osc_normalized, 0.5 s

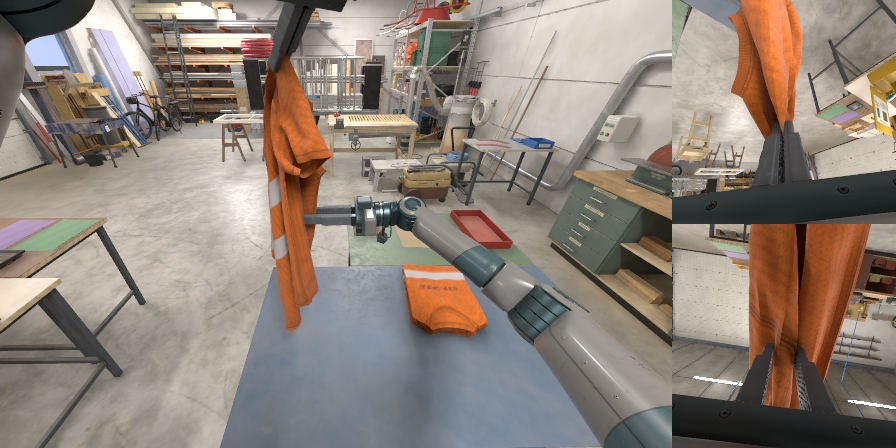R 724 67 1347, 3 100 -3, -100 3 0, 29. L 704 107 1685, 49 50 -71, -71 70 0, 3. Base. Head 0 31. Camera 148 -1 1678, 85 0 -53, 0 -100 0

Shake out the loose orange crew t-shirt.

[-0.002, 0.001, -0.001, 0.000, 0.000, 0.000, 0.70, 0.000, 0.000, 0.000, 0.000, 0.000, 0.000, 1.00, 0.000, 0.000, 0.000, 0.000, 0.000]
